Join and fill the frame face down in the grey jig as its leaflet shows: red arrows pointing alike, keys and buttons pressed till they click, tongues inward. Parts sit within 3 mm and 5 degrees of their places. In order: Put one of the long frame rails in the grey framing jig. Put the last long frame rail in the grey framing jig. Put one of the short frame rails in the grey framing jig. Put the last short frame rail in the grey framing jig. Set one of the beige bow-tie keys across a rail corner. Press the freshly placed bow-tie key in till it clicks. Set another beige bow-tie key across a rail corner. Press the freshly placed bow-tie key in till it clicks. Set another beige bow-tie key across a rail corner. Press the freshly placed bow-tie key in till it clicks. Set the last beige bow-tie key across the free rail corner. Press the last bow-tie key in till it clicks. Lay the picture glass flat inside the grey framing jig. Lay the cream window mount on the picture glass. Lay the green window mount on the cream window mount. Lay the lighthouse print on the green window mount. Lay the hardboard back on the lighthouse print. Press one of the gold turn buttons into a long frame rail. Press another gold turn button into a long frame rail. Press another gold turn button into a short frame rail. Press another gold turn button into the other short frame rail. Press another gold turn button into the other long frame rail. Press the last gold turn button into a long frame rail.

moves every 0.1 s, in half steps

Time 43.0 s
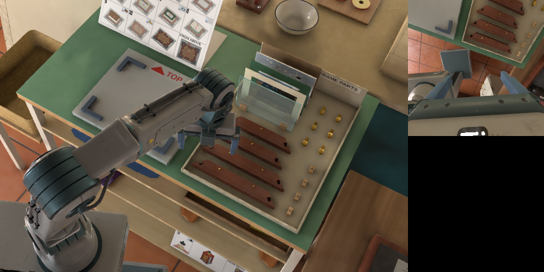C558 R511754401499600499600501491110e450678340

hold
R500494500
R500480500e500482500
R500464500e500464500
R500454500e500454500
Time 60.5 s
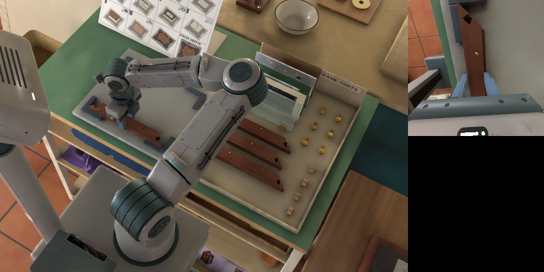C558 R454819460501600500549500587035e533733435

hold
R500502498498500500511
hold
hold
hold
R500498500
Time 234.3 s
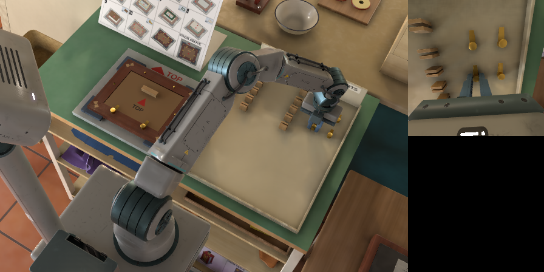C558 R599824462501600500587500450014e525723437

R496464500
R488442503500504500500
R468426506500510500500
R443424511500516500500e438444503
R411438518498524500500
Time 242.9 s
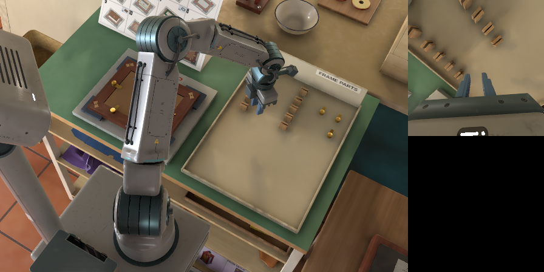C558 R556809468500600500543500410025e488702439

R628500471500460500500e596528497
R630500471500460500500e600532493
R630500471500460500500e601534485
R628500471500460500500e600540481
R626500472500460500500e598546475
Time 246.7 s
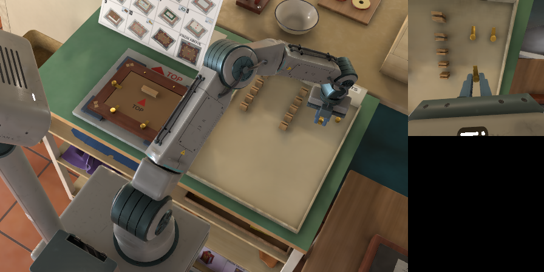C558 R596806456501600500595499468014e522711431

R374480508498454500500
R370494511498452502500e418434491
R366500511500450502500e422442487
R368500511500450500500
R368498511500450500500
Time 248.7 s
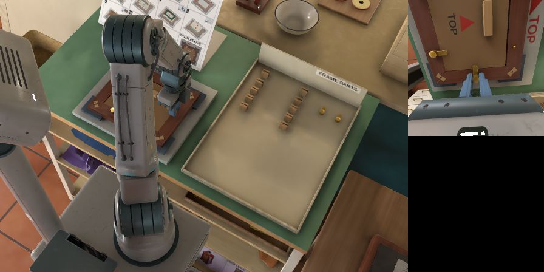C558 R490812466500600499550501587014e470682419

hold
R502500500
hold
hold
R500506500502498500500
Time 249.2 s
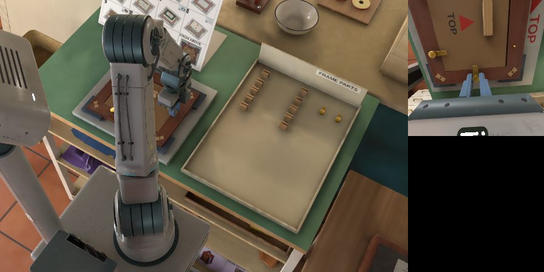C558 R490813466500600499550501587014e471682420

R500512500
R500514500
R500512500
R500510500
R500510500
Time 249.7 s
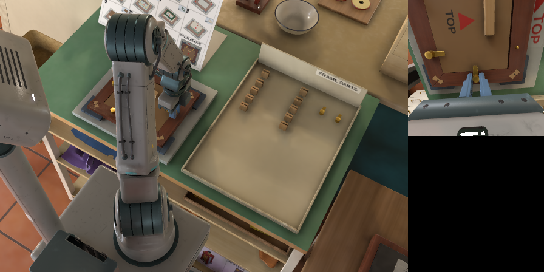C558 R490816466500600500549500587014e471683422

R500508500
hold
hold
hold
R500506500e495504507
R500512500e495508511
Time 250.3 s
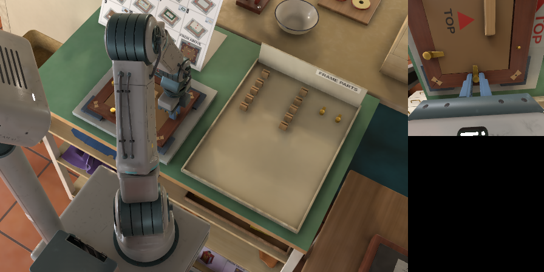C558 R490817466500600500549500587014e471684423

R500512500
hold
R500508500
R500504500
R500498500
R500494500
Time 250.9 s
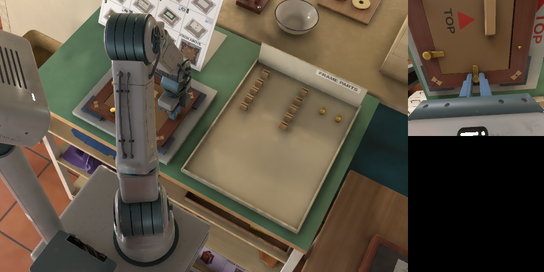C558 R490817466500600500549500587014e471684423

hold
hold
hold
R500500500
R500502500500500500511
hold
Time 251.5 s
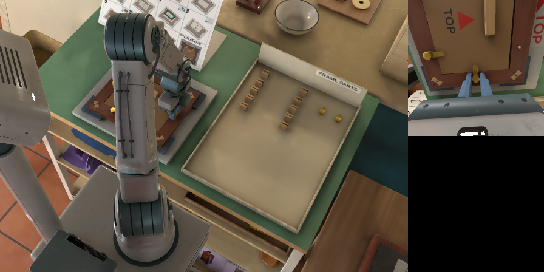C558 R490817466500600500549500587025e471684423

hold
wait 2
R500492500
R502484500
R512468501
R528460503
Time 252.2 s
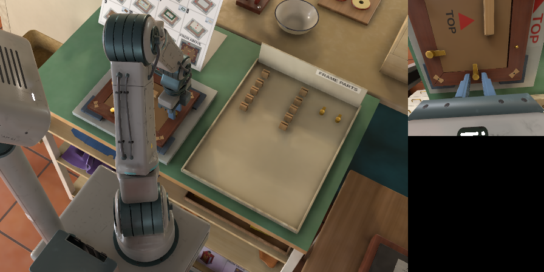C558 R491814466500600500549500587025e471682421

R557468506
R584484509
R610496512500506500500
R624500512500514500500e553520524
R630500511500528500500
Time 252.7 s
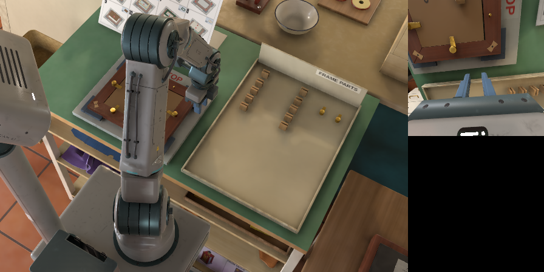C558 R513809468499600500553500585025e481683421

R630500513500542500500
R632500513500554500500
R634500513500562500500
R632500513500566498500
R630500513500566498500e548552537
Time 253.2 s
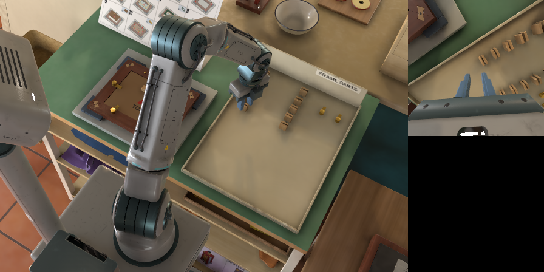C558 R547809471500600500586501551025e496693429

R630500513500566500500e552560536
R632500513500566500500
R632502513502566500500
R632502511502566498500
R630500511500566498500
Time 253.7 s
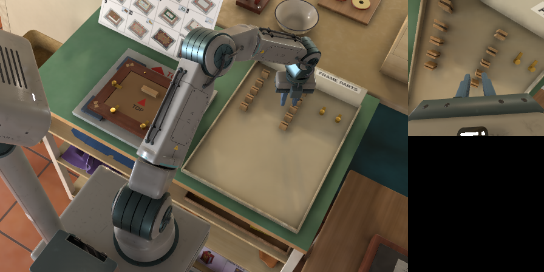C558 R580809474500600500600500495025e512710437

R626500512500564500500
R610504512502556500500
R589512508502544500500
R557526506500528500500
R530538503500516498500
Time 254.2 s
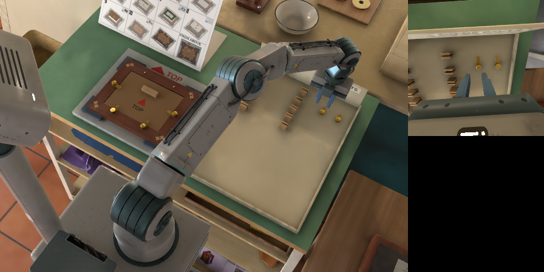C558 R605812476499600499588500453025e531731436

R512534503
R502520502502502498500
hold
R500502500
hold
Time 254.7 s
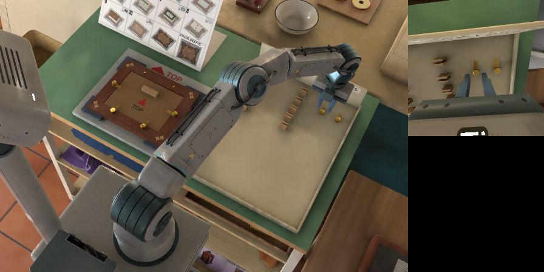C558 R607817477501600500586499450025e532734436

hold
R500506500
R500514500
R500528500
R500538500502498500500e501522508
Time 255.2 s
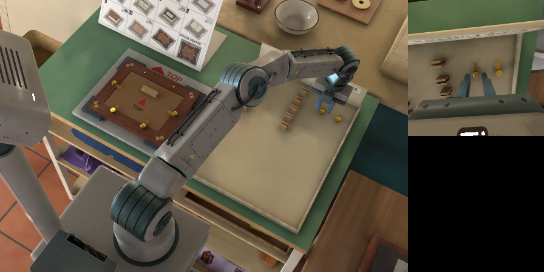C558 R607821477501600500587499450025e533736436

R500536500
R500522500500500500500
R500508500
hold
hold
R500500500500500500475
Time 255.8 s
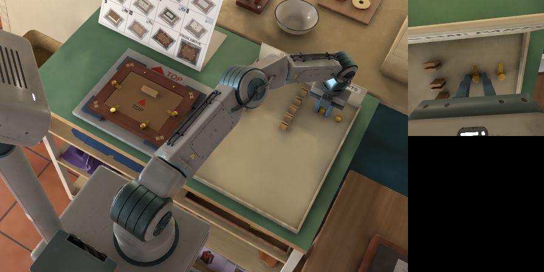C558 R607825477500600500587500450025e533739437

hold
hold
hold
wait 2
R500494500
R498486500
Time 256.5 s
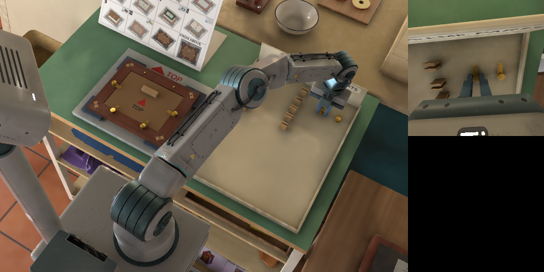C558 R607824477500600500587500450014e533739437

R496464500500498500500
R488444501500492500500
R467426508500478500500
R441424511500464500500
R411436518500446500500
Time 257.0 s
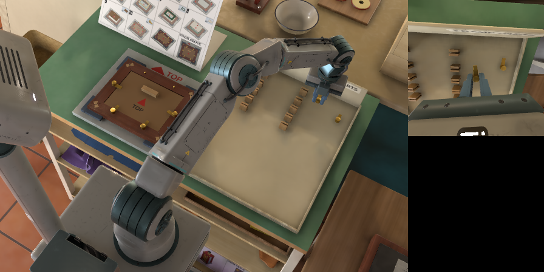C558 R599809478501600501594500467014e526726437

R390458523498430500500
R376480526498422500500e414426506
R370492527498420500500e418436501
R370498525500418500500e425442494
R370498525500418500500e432446490
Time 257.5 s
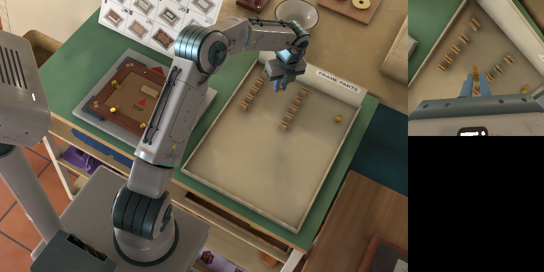C558 R567805485500600501593499536014e506707438

R370498525500418500500e438452489
R370500527498418500500
R370500525498418500500
R370500525500418500500
R370498525500418500500
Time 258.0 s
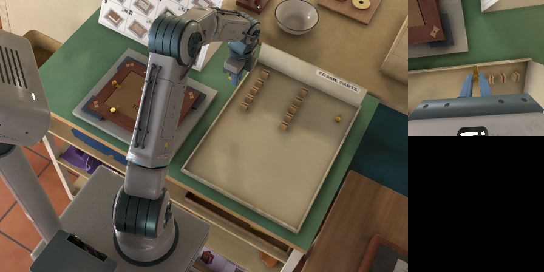C558 R534805492500600500545500589014e492697434

R370498525500418500500e453480491
R370498527500420500500e453486493
R370500525500420500500e457490495
R372500525500418502500e461492496
R372500525500418502500e464496500
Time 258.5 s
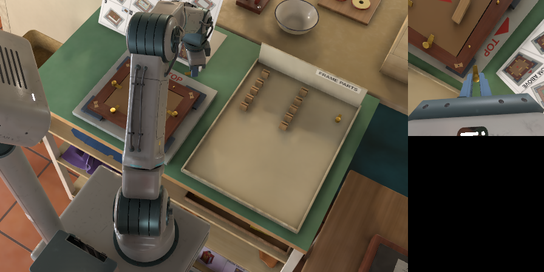C558 R501805499499600500474500597014e480693432

R370500525500420500500
R370500525500420500500
R378500524500424500500
R392502522500432500500
R417514515500448500500
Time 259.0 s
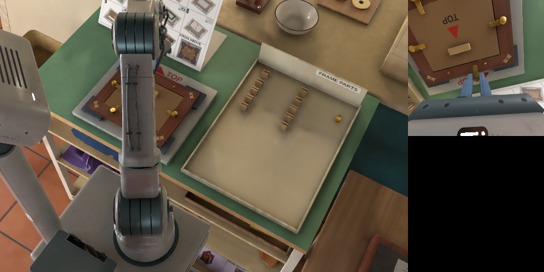C558 R470805505500600499420501560014e472694434

R443526511500464500500
R470536505500480502500
R488534503
R500522500
hold
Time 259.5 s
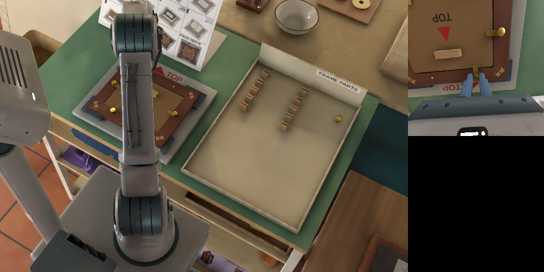C558 R465812506500600499413500550014e470699438

hold
hold
R500506500500498498500
R500512498
R500516498
R502514500
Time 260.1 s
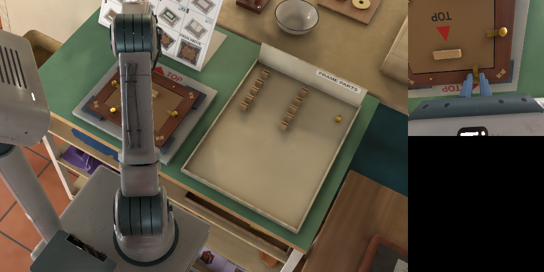C558 R465814506500600499413501549014e470700439

R502512500
R500510500e492504503
hold
hold
hold
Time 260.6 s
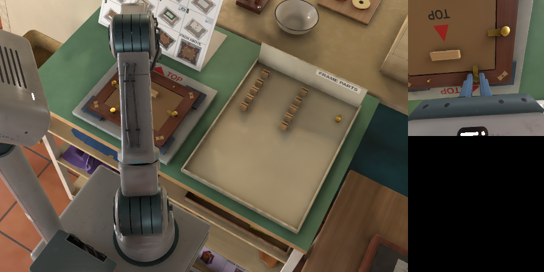C558 R465816506500600499413501549014e469701440

R500508500
R500514500
R500514500
hold
R500508500
R500504500
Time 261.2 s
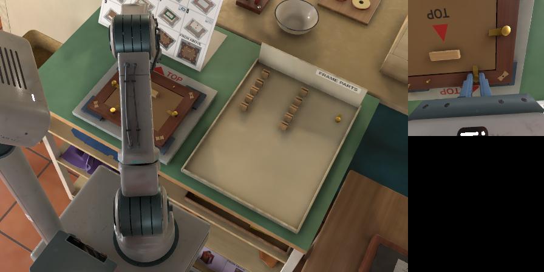C558 R465817506500600499413501549014e469701440

R500498500
R500494500
hold
hold
hold
R500498500
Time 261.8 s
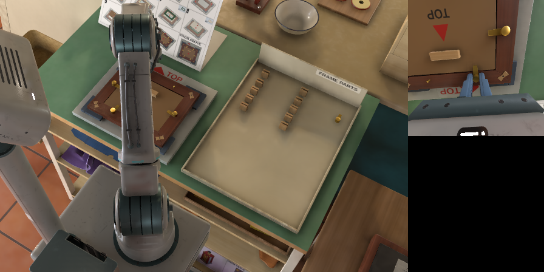C558 R465817506500600499413501549014e469701440

R500500500500500500511
R500502500
hold
R502494498
R502484498
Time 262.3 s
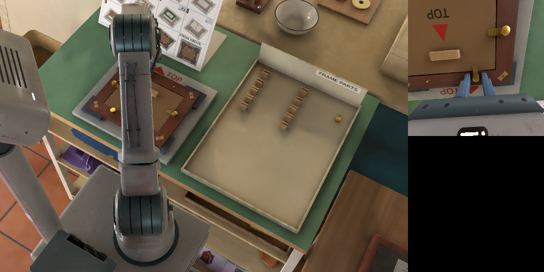C558 R465817506500600499413501549025e469701440

R510466497500504500500
R522452496500512500500
R549454488500528500500
R577468483500544500500
R604486476500560500500e528482483
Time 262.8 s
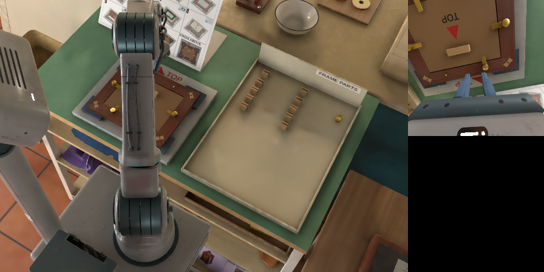C558 R474807504500600499423501564025e473695435

R620496474500570500500e531486486
R626500472500574500500e535492492
R630500471500576500500e540496495
R630500471500576500500e540500497
R630500471500576500500e540504499
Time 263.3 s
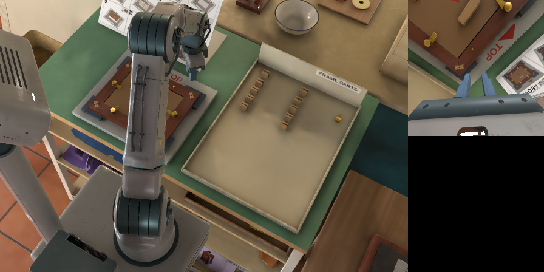C558 R506807497500600500478500598025e482693432

R630500471500576500500e541510503
R630502471500576500500e543514505
R630500471500574500500e545518507
R629500469500574500500e547522509
R630500471500576500500e549526510
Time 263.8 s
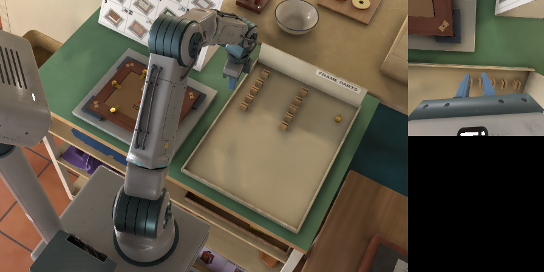C558 R539807489500600500543500590025e493697434

R628500471500576500500e552530512
R628500471500574500500e554536512
R630500471500574500500
R630500471500576500500
R629502469500576500500
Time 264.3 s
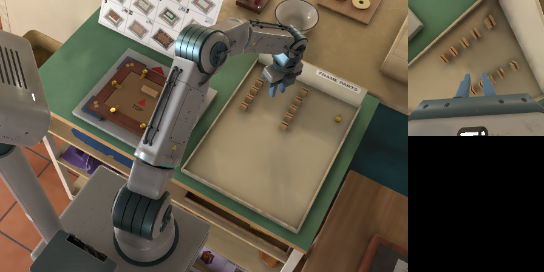C558 R571807481500600500590500543025e508706436

R629502469500576500500
R630500471500576498500
R628500471500574498500
R624502472500572500500e585584486
R612510473500566500500
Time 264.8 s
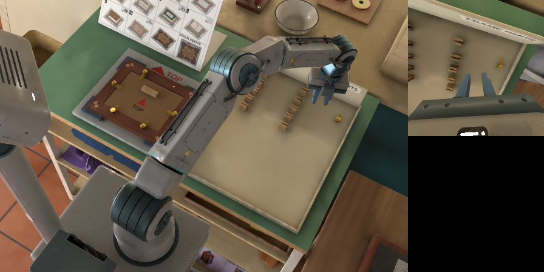C558 R604807473500600499598500478025e529724435

R594520479502556500500
R565536485502538500500
R539546490502522500500
R516542498500510500500
R504526502
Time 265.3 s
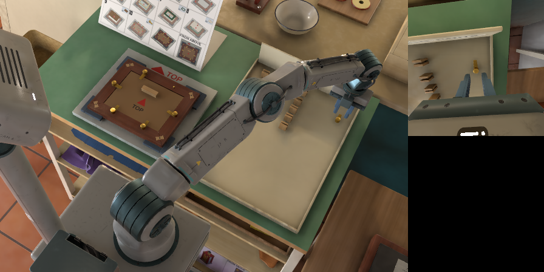C558 R619815470499600499586500449025e543742429

hold
hold
hold
R500500500
hold
R500506500
